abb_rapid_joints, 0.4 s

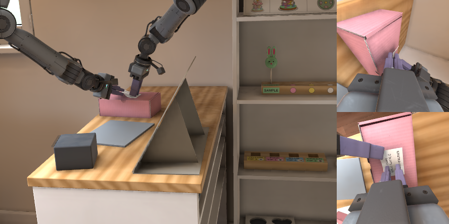R joints 30 15 -64 62 -46 -29 12, 415 -20 88, 4 34 -94, 100 -3 3, 17. L joints -9 11 -48 68 23 7 105, 389 34 96, 83 -34 -43, 40 -16 90, 6. Torso joints 771. Base. Camera -1338 -641 534, 93 25 -28, 25 -97 -5
T_ROB_R: MoveAbsJ [29.7,15.4,-64.1,61.5,-46.1,-28.8,12.3], vmax, fine, tool0;
T_ROB_R: g_MoveTo 16.9;
T_ROB_L: MoveAbsJ [-8.7,10.6,-47.5,68.2,23.3,6.5,105.4], vmax, fine, tool0;
T_ROB_L: g_MoveTo 6.0;
Set_torso [771.1];
Set_base [0.0,0.0,0.0];

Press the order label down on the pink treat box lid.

T_ROB_R: MoveAbsJ [30.7,13.4,-65.2,60.6,-47.2,-33.6,14.1], vmax, fine, tool0;
T_ROB_R: g_MoveTo 17.0;
T_ROB_L: MoveAbsJ [-15.8,20.0,-46.0,88.0,21.6,-8.3,103.8], vmax, fine, tool0;
T_ROB_L: g_MoveTo 8.0;
